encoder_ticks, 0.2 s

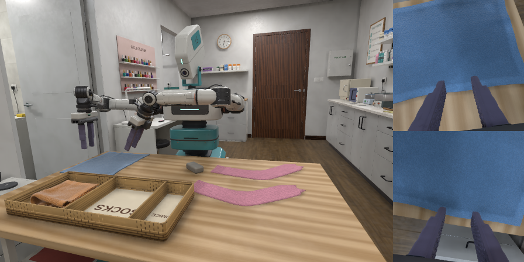R joints 128 87 -112 107 -85 104 -67, 365 -474 870, 2 -2 -100, 100 -6 2, 42. L joints 100 -7 -90 79 -72 61 -14, 372 -239 872, -8 -49 -87, -99 14 1, 42. Torso joints 213. Base. Camera 1335 280 1137, -96 -20 -19, -20 98 -3
3503,3040,770,3262,1080,3230,1284,42,3187,1972,1020,2948,1225,2747,1893,42,213,0,0,2048

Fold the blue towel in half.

3505,3068,780,3268,1084,3255,1309,39,3176,1928,1018,2901,1212,2727,1885,39,213,0,0,2048
